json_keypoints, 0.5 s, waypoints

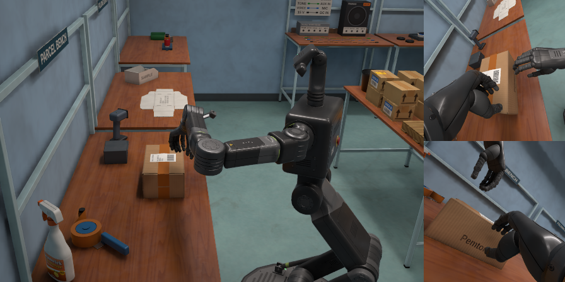R 489 44 103, 69 35 -64, 57 28 77, 48, tips 15 16 124, 21 78 126, 4 81 125, -12 78 122, -28 80 110. L 486 167 214, -5 0 -100, -84 54 4, 32, tips 13 -23 125, 23 -70 127, 4 -70 127, -13 -70 123, -30 -72 111. Base. Camera -265 1584 1012, 37 -83 -42, -91 -42 3
{"right": {"points": [407.0, 1.6, 179.1, 470.0, 34.3, 76.5, 508.9, 53.0, 128.8], "thumb": [15.2, 16.4, 124.5], "index": [20.6, 77.7, 125.5], "middle": [4.4, 80.8, 125.1], "ring": [-12.2, 77.9, 121.8], "little": [-27.8, 80.3, 109.8]}, "left": {"points": [491.5, 166.8, 333.6, 463.9, 180.5, 214.8, 507.5, 152.6, 212.8], "thumb": [13.1, -23.1, 125.1], "index": [22.8, -70.0, 127.1], "middle": [3.7, -69.9, 126.5], "ring": [-12.8, -69.6, 123.1], "little": [-30.2, -72.3, 111.2]}, "base": [0.0, 0.0, 0.000]}

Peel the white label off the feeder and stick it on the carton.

{"right": {"points": [395.0, -114.0, 253.8, 434.4, -95.3, 135.2, 492.9, -74.1, 184.5], "thumb": [15.2, 10.1, 124.4], "index": [20.5, 83.6, 125.5], "middle": [4.4, 84.2, 124.6], "ring": [-12.2, 83.9, 121.8], "little": [-27.8, 86.5, 108.7]}, "left": {"points": [416.7, 293.1, 373.7, 399.2, 298.7, 248.7, 474.5, 277.0, 262.5], "thumb": [14.0, -8.9, 124.0], "index": [21.4, -83.5, 125.2], "middle": [4.1, -83.8, 125.4], "ring": [-12.6, -83.8, 122.0], "little": [-27.5, -86.9, 108.9]}, "base": [-0.1, -0.1, 0.000]}
